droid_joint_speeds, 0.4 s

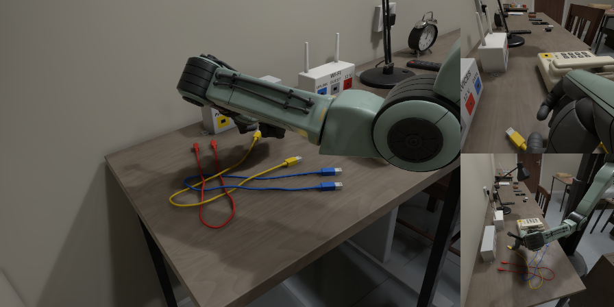R joints 50 27 73 -49 -108 139, 296 -547 799, -10 -53 -84, -98 18 0, 11, tips 23 35 128, 24 77 130, 8 52 89, -13 48 80. Torso joints 588. Base. Camera 542 133 1172, -20 -84 -51, -95 29 -11

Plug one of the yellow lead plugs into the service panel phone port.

[0.03, 0.12, -0.23, 0.06, 0.00, 0.16, 0.90, 0.000, 0.000, 0.000, 0.000, 0.000, 0.000, 0.000, 0.000, 0.000, 0.000, 0.000, 0.000, 0.000, 0.000, 0.000, 0.000]
